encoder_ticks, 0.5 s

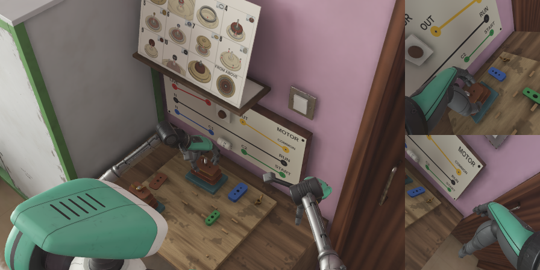R joints -10 118 22 115 91 -51 42, 506 -307 273, 0 0 -100, 100 0 0, 96, tips 15 -12 123, 21 106 124, 4 106 125, -13 107 122, -28 104 102. L joints 55 22 -35 87 47 -75 3, 609 70 138, 0 -9 -100, -84 54 -5, 49, tips 15 -15 124, 24 -79 125, 6 -79 125, -10 -40 65, -22 -40 59. Torso joints 254. Base. Camera -306 -464 1385, 60 35 -72, 48 -88 -3
1929,3391,2295,3354,3086,1463,2531,96,15,-12,123,21,106,124,4,106,125,-13,107,122,-28,104,102,2670,2294,1646,3034,2577,1190,2087,49,15,-15,124,24,-79,125,6,-79,125,-10,-40,65,-22,-40,59,254,0,0,2048

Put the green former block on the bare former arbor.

1930,3391,2295,3354,3086,1463,2532,96,15,-12,123,21,106,124,4,106,125,-13,107,122,-28,104,102,2649,2295,1625,3034,2712,1193,1846,49,15,-15,124,24,-79,125,6,-79,125,-10,-40,65,-21,-40,59,254,0,0,2048
